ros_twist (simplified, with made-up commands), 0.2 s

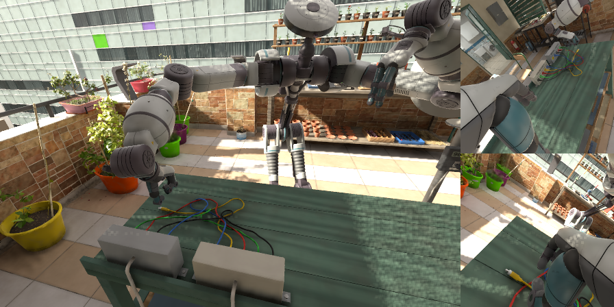R 621 -675 86, -1 0 -100, -94 35 1, 9, tips 24 37 133, 26 79 135, 9 54 92. L 588 72 392, 0 1 -100, -58 82 1, 119, tips 22 14 152, 30 -130 154, 6 -130 154. Base. Camera 1233 -474 568, -88 6 -47, 9 100 -4

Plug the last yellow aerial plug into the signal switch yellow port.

right_twist: {linear: {x: -0.016, y: -0.003, z: -0.073}, angular: {x: 0.00, y: 0.01, z: -0.15}}
right_gripper: {position: 0.009}
right_thumb: {thumb_x: 0.000, thumb_y: 0.000, thumb_z: 0.000}
right_index: {index_x: 0.000, index_y: 0.000, index_z: 0.000}
right_middle: {middle_x: 0.000, middle_y: 0.000, middle_z: 0.000}
left_twist: {linear: {x: 0.000, y: 0.000, z: 0.000}, angular: {x: 0.00, y: 0.00, z: 0.00}}
left_gripper: {position: 0.119}
left_thumb: {thumb_x: 0.000, thumb_y: 0.000, thumb_z: 0.000}
left_index: {index_x: 0.000, index_y: 0.000, index_z: 0.000}
left_middle: {middle_x: 0.000, middle_y: 0.000, middle_z: 0.000}
cmd_vel: {linear: {x: 0.000, y: 0.000}, angular: {z: 0.00}}
